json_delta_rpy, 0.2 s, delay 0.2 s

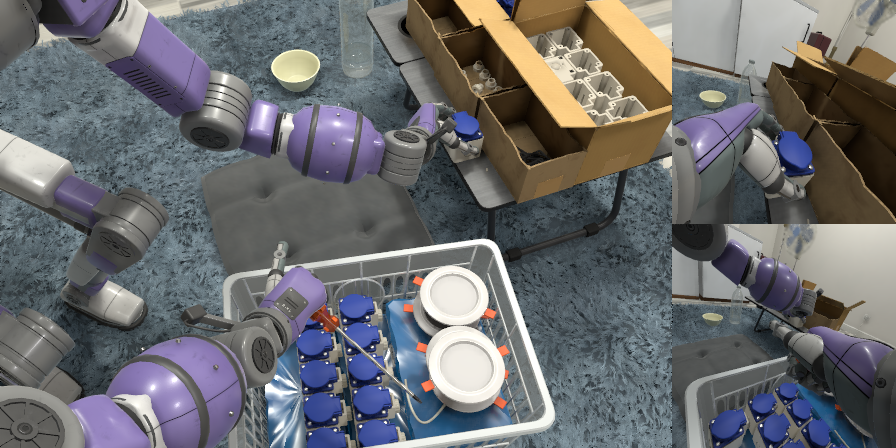R 461 133 342, -25 31 -92, 26 93 25, 0, tips 71 93 79, 22 36 64, 5 35 57, -12 35 59. L 564 578 309, 56 56 -61, 70 -71 0, 72, tips 16 -1 124, 21 -84 125, 4 -92 126, -12 -87 121. Camera 751 -225 1166, -29 50 -82, 89 44 -4

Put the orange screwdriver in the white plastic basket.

{"left": {"grip": 0.99, "thumb": {"thumb_x": -1.1, "thumb_y": -0.1, "thumb_z": -0.4}, "middle": {"middle_x": -0.1, "middle_y": 1.3, "middle_z": -0.8}, "ring": {"ring_x": -0.1, "ring_y": -2.1, "ring_z": 0.1}}}
